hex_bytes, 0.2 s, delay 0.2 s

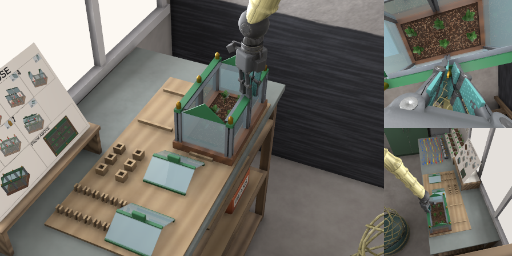R 169 999 1353, 0 100 0, 82 0 57, 10. Camera 1188, 0 65 76, 100 1 0

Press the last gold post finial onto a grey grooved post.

800800800800800800C84
